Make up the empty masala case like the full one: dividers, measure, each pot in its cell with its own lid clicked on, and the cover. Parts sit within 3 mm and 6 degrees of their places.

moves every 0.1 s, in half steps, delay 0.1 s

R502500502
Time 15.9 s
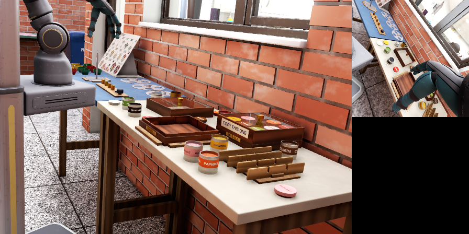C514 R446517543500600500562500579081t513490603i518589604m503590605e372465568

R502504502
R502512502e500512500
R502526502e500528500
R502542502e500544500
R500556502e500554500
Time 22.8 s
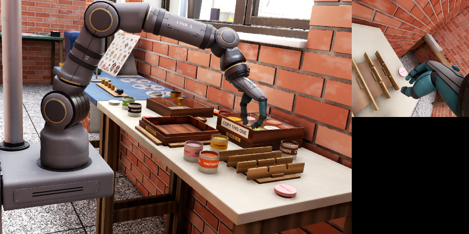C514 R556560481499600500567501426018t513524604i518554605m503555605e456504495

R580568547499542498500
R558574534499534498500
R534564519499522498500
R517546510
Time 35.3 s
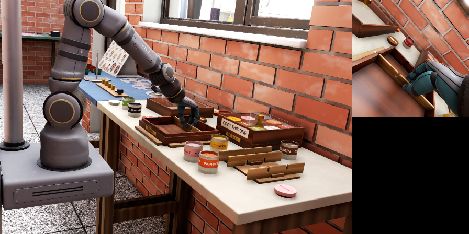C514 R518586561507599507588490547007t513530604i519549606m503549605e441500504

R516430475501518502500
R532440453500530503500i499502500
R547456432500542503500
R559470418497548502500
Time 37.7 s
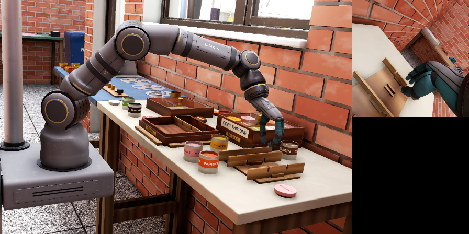C514 R570573486500600500555500416018t513524604i518555605m503554605e475516494

R529526456500518500500
R516522475
R506514491
hold
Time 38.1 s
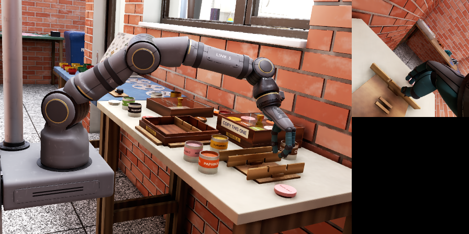C514 R575577479500600500546500411018t513524604i518555605m503554605e482524493

hold
hold
hold
R501522502e502506493
R501546502
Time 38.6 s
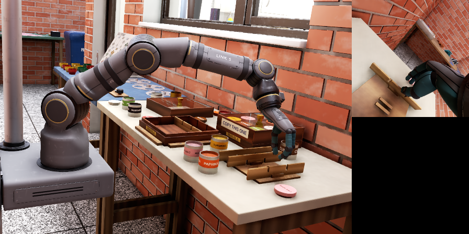C514 R575578478500600500546500411018t513524604i518555605m503554605e483524493

R500562500
R500562500
R500544500
R500526500
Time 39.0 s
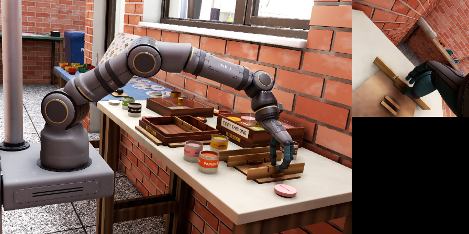C514 R575587478500600500545500411018t513524604i518555605m503554605e484525492

hold
hold
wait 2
Rt500505500i500495500m500495500
hold
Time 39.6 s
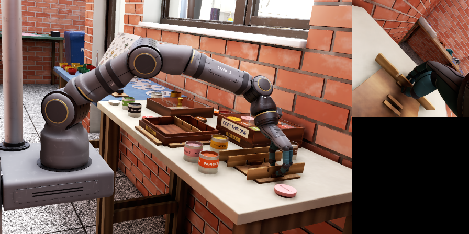C514 R575589478500600500546500411018t513524604i518555605m503554605e484526492

Ri500495500m500495500
Rt500504500i500494500m500495500
Rt500504500i500495500m500495500
Rt500504500i500494500m501495500
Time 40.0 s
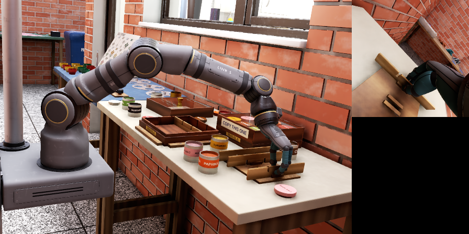C514 R575589478500600500546500411007t513529604i518549606m503548605e484526492

Rt500501500
Rt500504498i500496498m500499499
Rt501509497i500495497m500498498
Rt501513495i499494496m500498498
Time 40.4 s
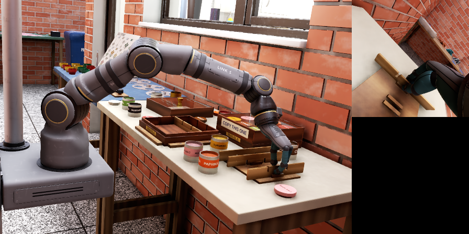C514 R575589478500600500546500411002t513530605i518545606m504545606e484526492

Rt501511496i499494497
Rt501511496i499493497m500497498
Rt501510497
Rm500496499
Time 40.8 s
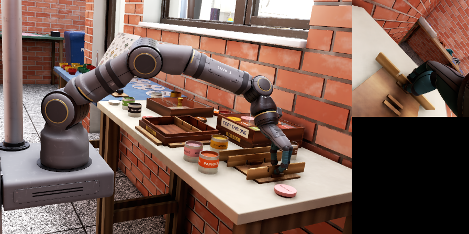C514 R575589478500600500546500411001t513532604i517545605m503546605e484526492

hold
hold
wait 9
R500490500
R500478500
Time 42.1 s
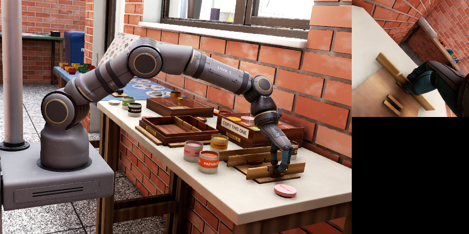C514 R575589478500600500546500411001t513532604i517545605m503545605e484526492

R500460500
R500448500
R500446500
R500454500
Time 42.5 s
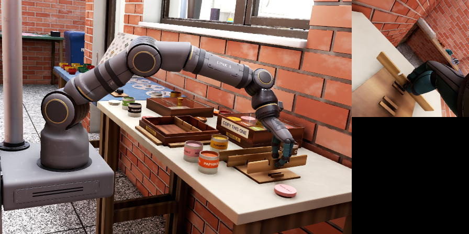C514 R575583478500600500546500411001t513532604i517545605m503545605e483525492

R501470502
R500484500
hold
hold
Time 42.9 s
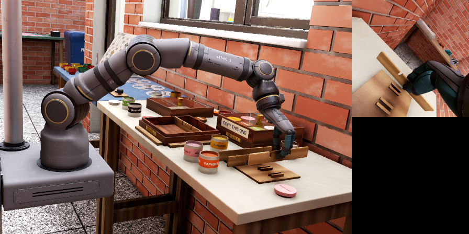C514 R575578479500600500546500411001t513532604i517545605m503545605e483524493

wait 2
R500492503500498500500
R496484505500494500500
R486476515500486500500
R473472530500478500500
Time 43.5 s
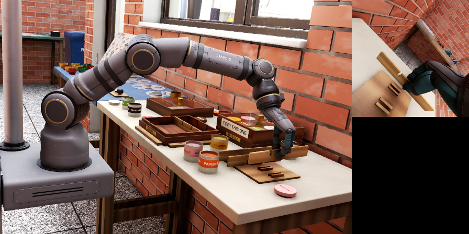C514 R575577479500600500547500412001t513532604i517545605m503545605e482523493

R454472549498466501500
R441474564498458501500
R430480573498454501500
R426486581498452501500e412438506
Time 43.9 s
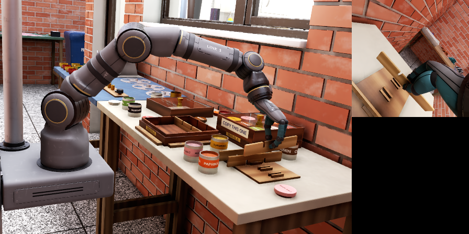C514 R568573486500600499562499422001t513532604i517545605m503545605e471513493

R421490582498450501500e412444509
R422492583498450501500e411452512
R422494583498448501500
R422496583498450501500
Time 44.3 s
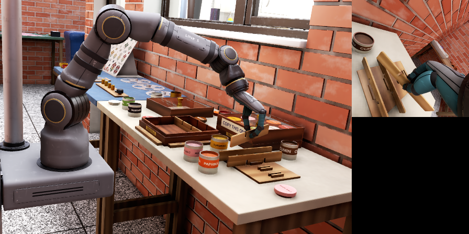C514 R556571499501600499581499441001t513532604i517545605m503545605e457504495

R422498583498448501500
R421498582498450501500
R422500583498448501500
R422500583498450501500
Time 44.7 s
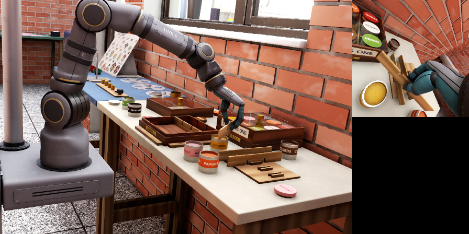C514 R543571512501600498594498466001t513532604i517545605m503545605e444500500

R422502583500450500500
R424502582500450500500
R424502582500448500500
R424502582498448501500
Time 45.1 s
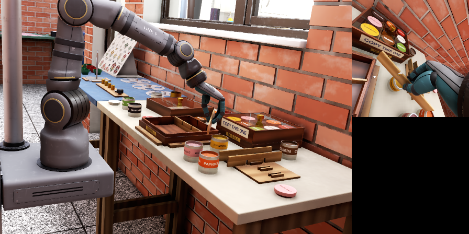C514 R533571524502600497599498490000t513532604i517545605m503545605e434499503

R424502582498448501500
R425504584501448502500
R424506582501450502500
R424510582501450502500
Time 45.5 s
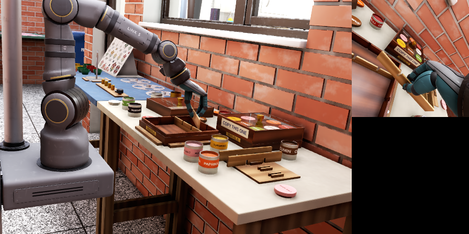C514 R520571537503600497598497518000t513532604i517545605m503545605e424500504

R429512578500452500500
R436518571500458500500
R451524554500470500500
R468530537
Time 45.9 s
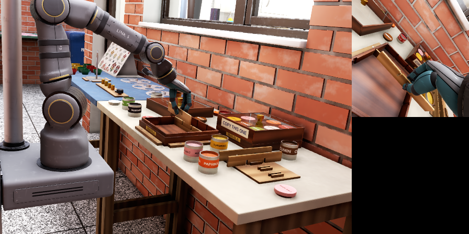C514 R509573550504600498590497543000t513532604i517545605m503545605e419500502

R483528520
R494522509
R498514501
R502506499501500502500
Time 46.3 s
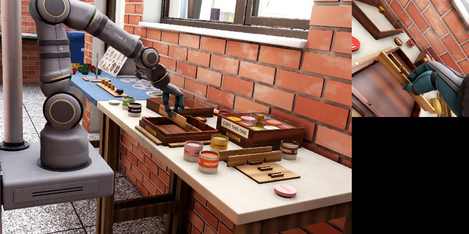C514 R504578554504600498587497550000t513532604i517545605m503545605e420500502

R502502499
hold
hold
R500506500496500498500
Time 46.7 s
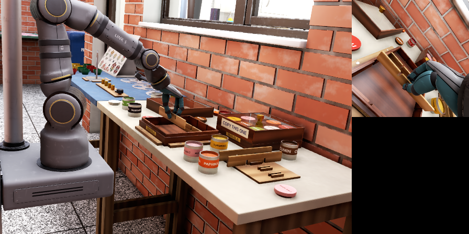C514 R504578554504600498587497550000t513532604i517545605m503545605e420500502

R500510500493498498500
R499514498493498498500
R502512499
R503508500497500500500
